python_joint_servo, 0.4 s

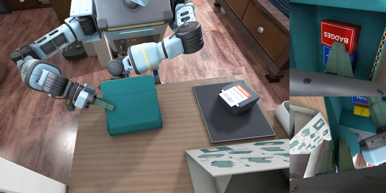R joints 118 56 -74 103 119 -50 -69, 577 -146 160, 23 81 -53, -90 -3 -44, 7. L joints 138 -5 -107 93 -114 76 6, 538 -110 43, 57 -4 -82, -81 14 -57, 0. Torso joints 254. Base. Camera 965 -24 708, -60 2 -80, 13 99 -7
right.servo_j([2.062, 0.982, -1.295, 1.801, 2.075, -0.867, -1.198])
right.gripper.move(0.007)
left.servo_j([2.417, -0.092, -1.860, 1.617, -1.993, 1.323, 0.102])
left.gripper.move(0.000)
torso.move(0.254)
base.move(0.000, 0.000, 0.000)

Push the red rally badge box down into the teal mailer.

right.servo_j([2.059, 0.984, -1.294, 1.802, 2.081, -0.865, -1.195])
right.gripper.move(0.001)
left.servo_j([2.478, -0.087, -1.798, 1.676, -1.925, 1.392, 0.109])
